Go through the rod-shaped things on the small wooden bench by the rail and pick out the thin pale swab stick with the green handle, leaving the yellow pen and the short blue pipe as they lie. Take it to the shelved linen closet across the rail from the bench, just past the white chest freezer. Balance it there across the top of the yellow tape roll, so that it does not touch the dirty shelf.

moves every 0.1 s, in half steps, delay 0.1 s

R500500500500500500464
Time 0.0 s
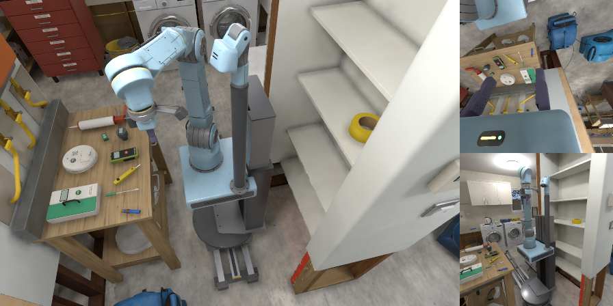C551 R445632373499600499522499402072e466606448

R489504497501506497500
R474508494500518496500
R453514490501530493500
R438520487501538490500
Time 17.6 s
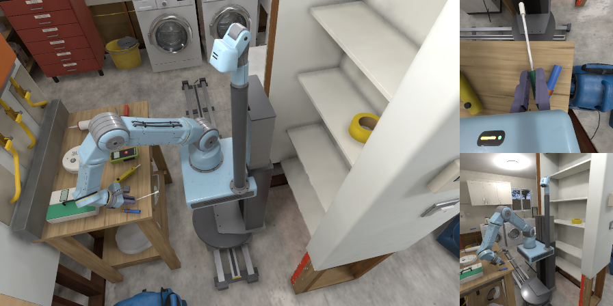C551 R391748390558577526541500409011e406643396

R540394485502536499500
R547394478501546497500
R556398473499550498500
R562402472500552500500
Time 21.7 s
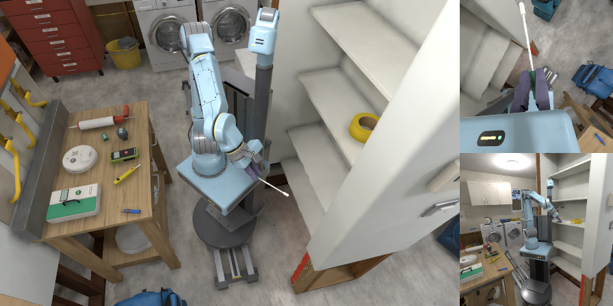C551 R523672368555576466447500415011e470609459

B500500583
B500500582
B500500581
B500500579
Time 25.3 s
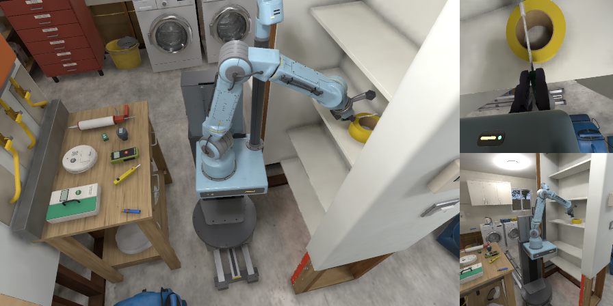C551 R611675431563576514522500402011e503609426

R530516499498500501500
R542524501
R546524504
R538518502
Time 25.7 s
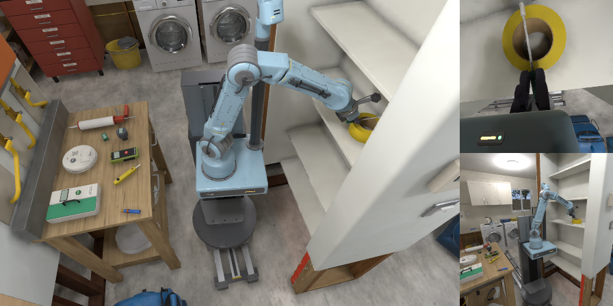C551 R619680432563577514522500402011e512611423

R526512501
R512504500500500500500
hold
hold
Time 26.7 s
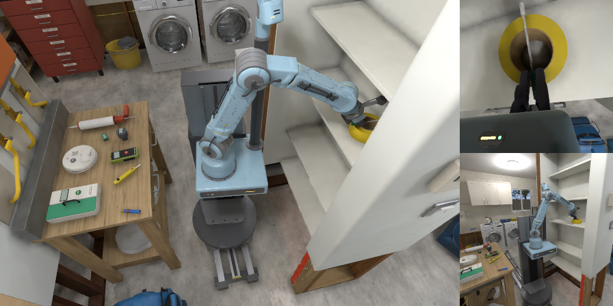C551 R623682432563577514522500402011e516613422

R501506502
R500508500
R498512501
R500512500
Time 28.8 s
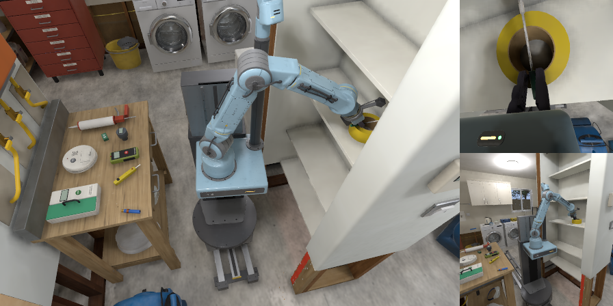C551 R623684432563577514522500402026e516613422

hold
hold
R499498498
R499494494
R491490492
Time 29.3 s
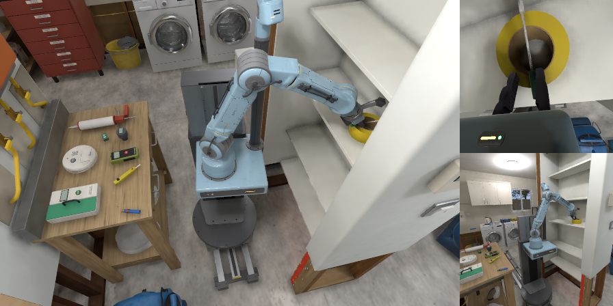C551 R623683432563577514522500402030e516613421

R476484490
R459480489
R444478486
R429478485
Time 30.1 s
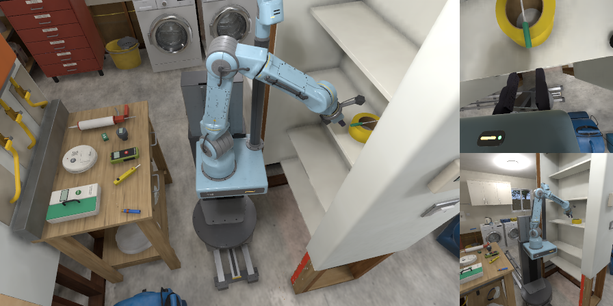C551 R597675425563577514522500402030e490607433

R445488488
R465492490
R486496496
hold
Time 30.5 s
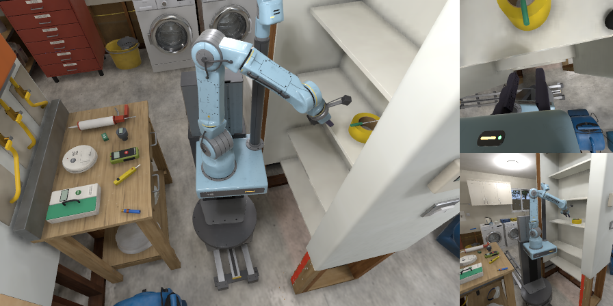C551 R589673423563576515522500402030e483606439

hold
hold
hold
hold
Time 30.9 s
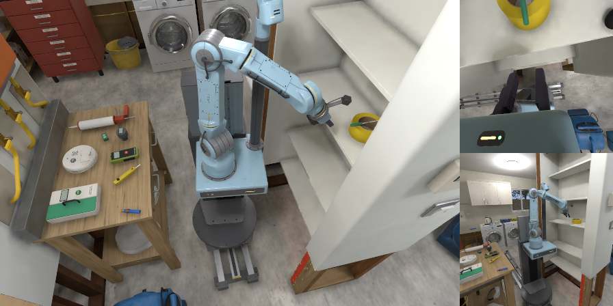C551 R589673423563576515522501402030e484606439

hold
hold
hold
hold
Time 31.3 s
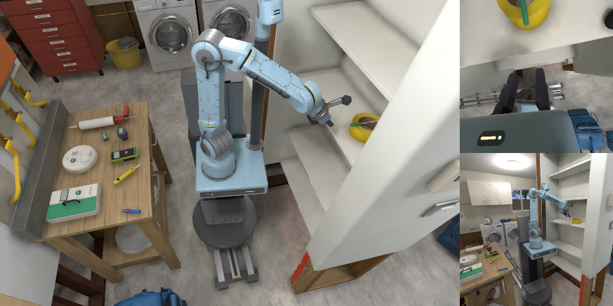C551 R589673423563576515522501402030e484606439

done
